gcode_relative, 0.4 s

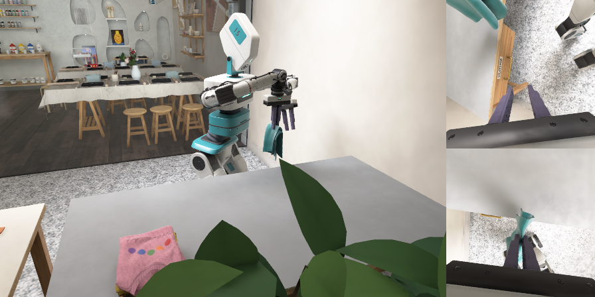R 413 -182 1002, 0 0 -100, -64 -77 0, 9. L 401 101 911, 33 -27 -91, -86 31 -40, 38. Base. Camera 935 -1551 1478, -48 79 -38, 85 52 0

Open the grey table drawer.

T1 G91 G1 X0.0 Y0.0 Z0.0 A0.0 B0.0 C0.0 S4.8
M100 (base) -23.6 0.0 0.0
